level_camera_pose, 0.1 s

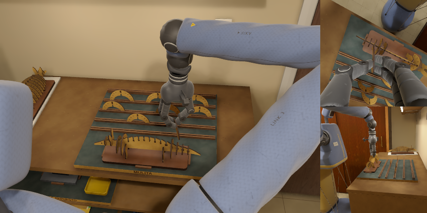R 26 734 781, -6 100 -1, -97 -6 -24, 0, tips 0 -11 175, 15 9 177, -15 9 177. Base. Camera 905, -2 65 76, 100 4 0
R506683445494600499403494476000t500500500i500500500m500500500 B500500500

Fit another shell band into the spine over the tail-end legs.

R501685439492600499400493503000t500527485i500478490m500480490
